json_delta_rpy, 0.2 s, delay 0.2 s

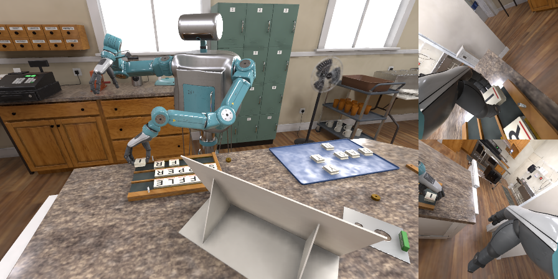R 421 -342 314, 0 0 -100, 100 0 0, 96, tips 15 -12 123, 21 106 124, 4 106 125. L 565 -61 63, 11 6 -99, -57 82 -2, 39, tips 15 -19 124, 21 -73 125, 4 -74 125. Base. Camera 1064 506 542, -80 -37 -48, -42 91 -1

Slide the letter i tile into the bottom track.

{"left": {"position": {"x": -2.3, "y": -0.1, "z": -8.2}, "grip": 0.25, "thumb": {"thumb_x": -0.4, "thumb_y": 1.0, "thumb_z": 0.5}, "index": {"index_x": 0.0, "index_y": -1.0, "index_z": 1.0}}}
